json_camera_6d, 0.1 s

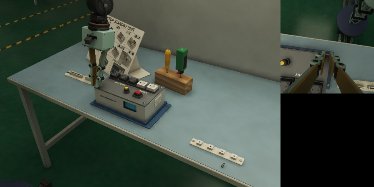R -199 -55 1200, -11 90 41, -84 -31 46, 14. Base. Camera 759, -2 -83 -56
{"arm": {"position": [-0.199, -0.055, 1.200], "rotation": [-0.539, 0.294, -0.789, -0.835, -0.309, 0.455], "gripper": 0.014}, "base": [0.000, 0.000, 0.000]}

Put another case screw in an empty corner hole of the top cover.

{"arm": {"position": [-0.200, -0.055, 1.200], "rotation": [-0.539, 0.295, -0.789, -0.835, -0.309, 0.455], "gripper": 0.022}, "base": [0.000, 0.000, 0.000]}
